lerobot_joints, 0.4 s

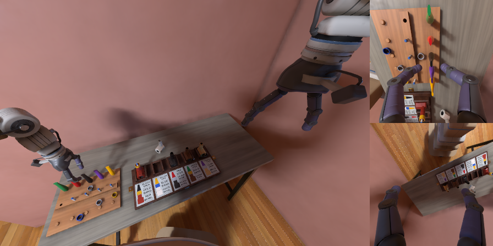R joints 151 18 -121 100 -72 54 75, 344 -192 448, 0 0 -100, 0 100 0, 126, tips 0 -74 146, 0 74 147. L joints 100 74 -121 98 -68 -1 -39, 307 509 115, 0 0 -100, 88 47 0, 39, tips 0 28 146, 0 -28 146. Torso joints 641. Base. Head 6 43. Camera 98 11 657, 73 7 -68, 10 -99 0
{"right_j1.pos": 151.2, "right_j2.pos": 17.7, "right_j3.pos": -121.5, "right_j4.pos": 100.5, "right_j5.pos": -71.8, "right_j6.pos": 54.4, "right_j7.pos": 75.2, "right_grip.pos": 100, "right_thumb_x.pos": 0.0, "right_thumb_y.pos": -74.4, "right_thumb_z.pos": 146.1, "right_index_x.pos": 0.0, "right_index_y.pos": 73.7, "right_index_z.pos": 146.7, "left_j1.pos": 99.5, "left_j2.pos": 74.2, "left_j3.pos": -120.9, "left_j4.pos": 98.1, "left_j5.pos": -68.0, "left_j6.pos": -0.7, "left_j7.pos": -39.1, "left_grip.pos": 31, "left_thumb_x.pos": 0.0, "left_thumb_y.pos": 27.9, "left_thumb_z.pos": 145.7, "left_index_x.pos": 0.0, "left_index_y.pos": -27.6, "left_index_z.pos": 146.3, "t1.pos": 641.5, "forward.pos": 0.0, "left.pos": 0.0, "turn_left.pos": 0.0, "pan.pos": 5.8, "tilt.pos": 42.5}

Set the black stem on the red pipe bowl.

{"right_j1.pos": 151.2, "right_j2.pos": 17.7, "right_j3.pos": -121.5, "right_j4.pos": 100.4, "right_j5.pos": -71.8, "right_j6.pos": 54.5, "right_j7.pos": 75.2, "right_grip.pos": 100, "right_thumb_x.pos": 0.0, "right_thumb_y.pos": -74.4, "right_thumb_z.pos": 146.1, "right_index_x.pos": 0.0, "right_index_y.pos": 73.6, "right_index_z.pos": 146.8, "left_j1.pos": 96.9, "left_j2.pos": 73.3, "left_j3.pos": -121.4, "left_j4.pos": 96.7, "left_j5.pos": -65.0, "left_j6.pos": -1.1, "left_j7.pos": -39.5, "left_grip.pos": 25, "left_thumb_x.pos": 0.0, "left_thumb_y.pos": 23.9, "left_thumb_z.pos": 145.7, "left_index_x.pos": 0.0, "left_index_y.pos": -23.6, "left_index_z.pos": 146.3, "t1.pos": 641.4, "forward.pos": 0.0, "left.pos": 0.0, "turn_left.pos": 0.0, "pan.pos": 5.8, "tilt.pos": 42.5}
